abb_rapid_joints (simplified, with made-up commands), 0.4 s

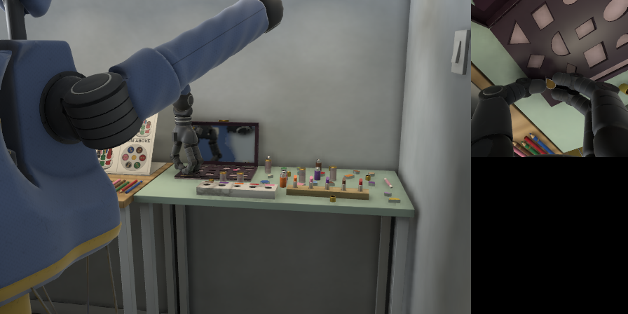R joints 116 14 -119 108 -61 17 -73, 693 36 13, 0 0 -100, -27 -96 0, 9, tips 0 -17 158, 15 14 160, -15 14 160. Torso joints 487. Base. Camera -599 -966 459, 83 51 -24, 52 -86 -1
MoveAbsJ [115.7,13.8,-119.4,107.9,-61.2,16.7,-72.7], v10, fine, tool0;
g_MoveTo 8.8;
Set_thumb [0.0,-16.9,158.5];
Set_index [15.2,14.3,159.6];
Set_middle [-15.2,14.5,159.8];
Set_torso [487.4];
Set_base [0.0,0.0,0.0];

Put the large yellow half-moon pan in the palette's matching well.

MoveAbsJ [116.1,13.8,-119.1,107.8,-61.5,17.2,-72.7], v10, fine, tool0;
g_MoveTo 13.2;
Set_thumb [0.0,-18.5,158.4];
Set_index [15.2,17.2,159.9];
Set_middle [-15.2,16.7,159.8];
Set_base [0.0,-0.1,0.0];
